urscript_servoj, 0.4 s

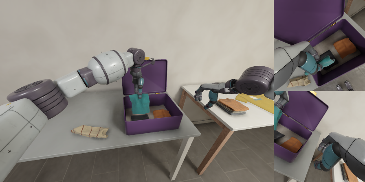R joints 87 90 -53 122 65 -56 40, 653 -462 1028, 14 0 -99, 99 1 14, 50, tips 21 23 153, 30 93 154, 6 93 154. L joints 116 11 -75 71 81 -101 59, 774 -106 1026, -58 0 -82, -82 0 58, 0, tips 22 -48 153, 29 -67 154, 6 -65 153. Torso joints 404. Base. Head -8 30. Camera 237 -13 1380, 86 -12 -50, -14 -99 0
servoj([1.5156, 1.5700, -0.9329, 2.1347, 1.1321, -0.9736, 0.6962]) # right
rq_move(149) # right
set_thumb([0.021, 0.023, 0.153]) # right
set_index([0.030, 0.093, 0.154]) # right
set_middle([0.006, 0.093, 0.154]) # right
servoj([2.0314, 0.1919, -1.3148, 1.2461, 1.4114, -1.7680, 1.0248]) # left
rq_move(255) # left
set_thumb([0.022, -0.048, 0.153]) # left
set_index([0.029, -0.067, 0.154]) # left
set_middle([0.006, -0.065, 0.153]) # left
set_torso([0.404])
set_base([0.000, 0.000, 0.0000])
set_head([-0.1381, 0.5240])

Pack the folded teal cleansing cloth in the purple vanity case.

servoj([1.5159, 1.5709, -0.9326, 2.1353, 1.1332, -0.9727, 0.6962]) # right
rq_move(148) # right
servoj([2.0186, 0.1739, -1.3219, 1.2018, 1.4241, -1.7672, 1.0036]) # left
set_thumb([0.024, -0.071, 0.143]) # left
set_index([0.029, -0.052, 0.147]) # left
set_middle([0.006, -0.060, 0.151]) # left
set_base([0.000, 0.000, 0.0001])
set_head([-0.1404, 0.5244])
